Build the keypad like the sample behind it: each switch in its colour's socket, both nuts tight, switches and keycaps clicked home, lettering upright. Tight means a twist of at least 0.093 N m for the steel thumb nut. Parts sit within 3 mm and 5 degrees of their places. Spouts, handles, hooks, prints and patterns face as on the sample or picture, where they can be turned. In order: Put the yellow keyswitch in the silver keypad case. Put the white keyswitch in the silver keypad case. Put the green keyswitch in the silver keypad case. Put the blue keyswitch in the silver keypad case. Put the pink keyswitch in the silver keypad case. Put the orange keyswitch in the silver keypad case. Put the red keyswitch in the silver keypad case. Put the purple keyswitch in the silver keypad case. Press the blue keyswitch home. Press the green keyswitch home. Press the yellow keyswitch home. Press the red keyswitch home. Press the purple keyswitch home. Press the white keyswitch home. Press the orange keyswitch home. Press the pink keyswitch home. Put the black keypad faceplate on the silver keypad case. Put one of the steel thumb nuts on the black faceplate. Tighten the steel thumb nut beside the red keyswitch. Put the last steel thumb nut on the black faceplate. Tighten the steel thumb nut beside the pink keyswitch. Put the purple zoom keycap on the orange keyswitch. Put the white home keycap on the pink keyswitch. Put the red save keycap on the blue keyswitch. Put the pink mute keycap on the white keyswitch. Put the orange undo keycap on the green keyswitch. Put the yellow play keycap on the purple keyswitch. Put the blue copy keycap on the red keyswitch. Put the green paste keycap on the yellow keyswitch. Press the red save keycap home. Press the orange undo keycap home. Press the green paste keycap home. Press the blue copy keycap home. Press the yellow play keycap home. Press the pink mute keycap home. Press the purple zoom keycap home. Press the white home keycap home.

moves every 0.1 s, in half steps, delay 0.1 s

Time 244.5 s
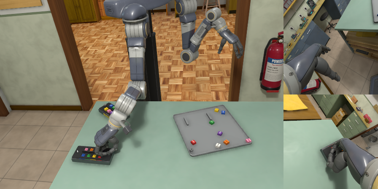C534 R439687426500600500405500467003t518534606i518559608m507545563r490542556l478542551e471664509 L602658569500600500427500569096t515512623i521394624m504394625r487393622l472396602e553673610

hold
hold
R500496502t502513493i503486492r500501500
R500494502500496500500t501505498i501495498r500501500
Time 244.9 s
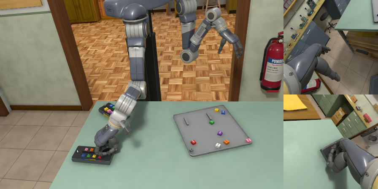C534 R439687426500600500405500468003t518534606i518559608m507545563r490542556l478542551e471664509 L602658569500600500427500569096t515512623i521394624m504394625r487393622l472396602e553673610

R500490502500480500500t500499500i500501500r500499500
R500488502498460500500t500497500i500502500r500499500
R500492502498438500500t500496501i500504500
R500498502500420500500t500496501i500506500m500499502r500500501l500499501
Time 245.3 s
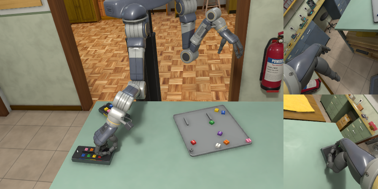C534 R439685426500600500419500442006t518532607i518560608m507545563r490542556l478542551e470666513 L602658569500600500427500569096t515512623i521394624m504394625r487393622l472396602e553672610

R498498500500414498500t500498500m500499505r500498503
R498498500500412498500m500500506r500499506l501498505
R500500500500412500500m500500506r500499504l501499504
R500498500498414500500m500500506r500500503l501499506e466494498
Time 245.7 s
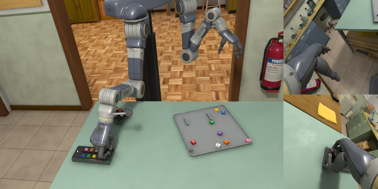C534 R439686426500600501473501404010t518530607i518565608m507545569r490540561l478540555e466667517 L602658569500600500427500569096t515512623i521394624m504394625r487393622l472396602e553672610

R498500502498424500500r500500502
R498502502498440500500m500499503r500500502l500499504
R500504502500464500500m500499502r500500502l500500502
R500504502500484500500i500499500r500500502l500500501
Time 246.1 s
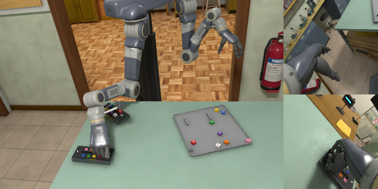C534 R439686426500600500517500401010t518529607i518565608m507543574r490540563l478539559e460665515 L602658569500600500427500569096t515512623i521394624m504394625r487393622l472396602e553673610

Rr500500502
Rr500500502
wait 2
Rt500505500i500494500
hold
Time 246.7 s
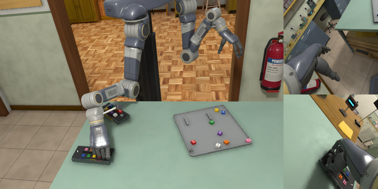C534 R439687425500600500519500402008t518530607i518563608m507543574r490540566l478539559e460665515 L602658569500600500427500569096t515512623i521394624m504394625r487393622l472396602e553673610

Ri500494500
Rt500499499i501494499
Rt500504497i501493496m500500499r500500499l501500499
Rt501511493i502488492m500500497r500500497l501500497
Rt502517490i504484488
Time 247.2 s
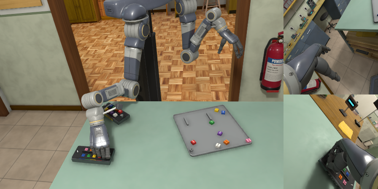C534 R439687425500600500519500402003t518533606i518558608m507543574r490540565l479539559e460665515 L602658569500600500427500569096t515512623i521394624m504394625r487393622l472396602e553673610

Rm500500497r500500497
R500498504500504500500t502518490i504482488m500500497r500500497l500500498
R500498504500510500500m500500497l501500498
R500498504500526500500i504481488m500500497r500500497l501501498
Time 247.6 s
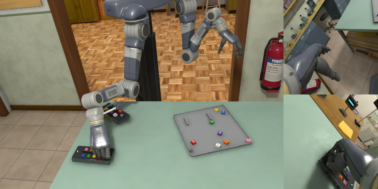C534 R439687425500600500517500401002t518534606i518558609m507543570r490540562l479539556e460665516 L602658569500600500427500569096t515512623i521394624m504394625r487393622l472396602e553673610

R500498504500546500500m500500497r500501497l500501498
R500498504500560500500
R500500506500568500500i504481487m500500497r500501497l500500498
R500500506500572500500
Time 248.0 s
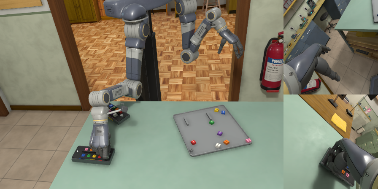C534 R439687426500600500480500402002t518534606i519558609m507543566r490541559l479540553e466668518 L602658569500600500427500569096t515512623i521394624m504394625r487393622l472396602e553673610

R500500504500572500500m500501498r500501498l500501498
R502500504500572500500
R502500504500572500500
R502500504500570500500m500501499r499502499e506488470
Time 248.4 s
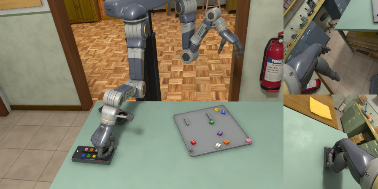C534 R439687426500600500432500427003t517534606i518558609m507544564r490542556l478541551e470667515 L602658569500600500427500569096t515512623i521394624m504394625r487393622l472396602e553673610

R502500504500566500500
R502500504502552500500
R502498502502534500500
R500498502500518500500
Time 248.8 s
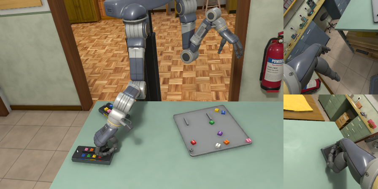C534 R439687426500600500407500463003t517534606i518558609m507545563r490543556l478541551e471664509 L602658569500600500427500569096t515512623i521394624m504394625r487393622l472396602e553673610

hold
hold
hold
R500496502t502509496i502490494
R502494502500496500500t499500500i500499500
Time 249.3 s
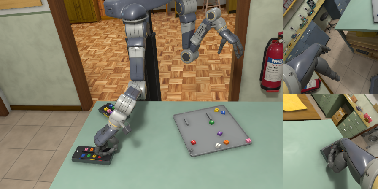C534 R439687426500600500405500467003t517534606i518558609m507545563r490543556l478541551e471664509 L602658569500600500427500569096t515512623i521394624m504394625r487393622l472396602e553673610

R500492502500480500500t500498500i500501500
R500490502500460500500t500497500i500503500
R500494502500438500500t500495500i499504499
R500496502500422500500i499506499m500499503r500499502l500499502
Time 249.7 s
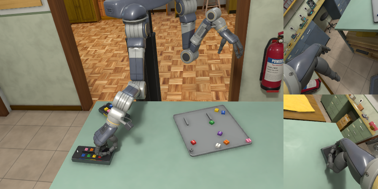C534 R440686426500600500419500441007t516531606i518561609m507545563r490543556l478541551e470666513 L602658569500600500427500569096t515512623i521394624m504394625r487393622l472396602e553673610

R498498502500414500500t501499500m500499506r501497503l500499504
R498498500500412500500t501500500i500502499r500499505l500499503
R500498500498412500500m500500506r500499503l501499505
R500498502498414500500m499500505r500501505e466492498
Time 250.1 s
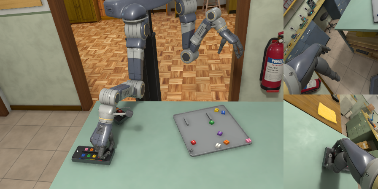C534 R440686426500600500473500404010t517529606i518565608m507544569r490541560l478540555e466667517 L602658569500600500427500569096t515512623i521394624m504394625r487393622l472396602e553673610

R498500502500426500500m499500504r500499505l501499504
R498504502500440498500m500500503
R500506502500462498500r500499503
R500504502500484500500m500500501l500500501
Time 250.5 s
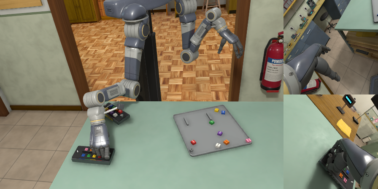C534 R439687426500600500517500402010t517529606i518565608m506544574r490540565l479539559e460665515 L602658569500600500427500569096t515512623i521394624m504394625r487393622l472396602e553673610

hold
hold
hold
Rt500505500i500495500
hold
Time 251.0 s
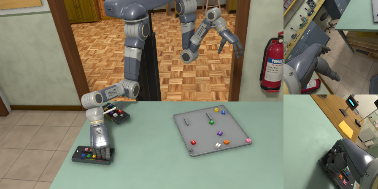C534 R439687426500600500519500402009t517530606i518564608m506544574r490540566l478539560e460665515 L602658569500600500427500569096t515512623i521394624m504394625r487393622l472396602e553673610

Ri500495500
Rt500499500i501495500
Rt500497500i500499500
Rt501504497i501494496m500500499r500500499l501500499
Rt501512494i502488493m500500497r500500497l501500497
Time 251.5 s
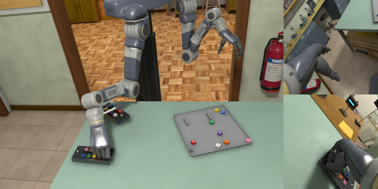C534 R439687425500600500519500402005t517531606i518559608m506544574r490540566l479539560e460665515 L602658569500600500427500569096t515512623i521394624m504394625r487393622l472396602e553673610

Rt501510495i502490494
R500498504498504500500t501507497i502492496m500500497r500500497
R500498504498510500500m500500497r500500497l501500497
R500498504500526500500m500500497
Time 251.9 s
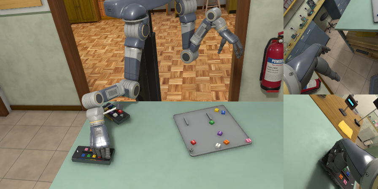C534 R439687425500600500515500401003t518533606i519559608m506544570r490540562l479539556e461665516 L602658569500600500427500569096t515512623i521394624m504394625r487393622l472396602e553673610

R500498504500546500500i501491496m500500497r500500497
R500498504500560500500t501508496i501490495m500500497r500500497l500500498
R500498504500568500500t502509496i501489494m500500497l500500498
R500500504500570500500t503511495i502487493m500500497r500501497
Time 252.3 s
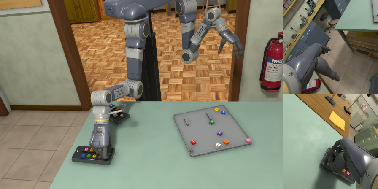C534 R439687426500600500473500404002t516534606i519559608m506544566r490540559l479539553e466668518 L602658569500600500427500568096t515512623i521394624m504394625r487393622l472396602e553673610

R500500504500572500500t504513493i503486491m500500497l500501498
R500498504500572500500t505515492i503485490m500501498
R500498504500572500500t505516491i503483489r499501499
R500498504500570500500m500501499l500501499e506488472
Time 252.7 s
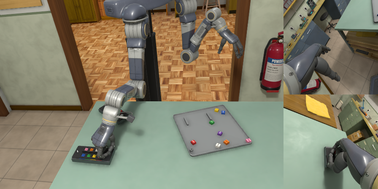C534 R439687426500600500427500432003t515534606i519559608m506544563r490541557l479540552e470667515 L602658569500600500427500569096t515512623i521394624m504394625r487393622l472396602e553673610

R500498506500566500500r499501499
R502498504500554500500r500502499
R502498504500536500500
R500498504500518500500
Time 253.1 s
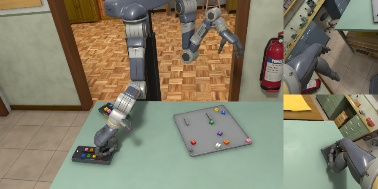C534 R439687426499600500406499466003t514534606i519559608m506545563r490543556l478541551e471664509 L602658569500600500427500569096t515512623i521394624m504394625r487393622l472396602e553673610

hold
hold
R500496504t506513494i502487492l500501500
R500494504500496498500t502504498i500495498l500501500
R500492504500482498500t500499500i500501500l500499500
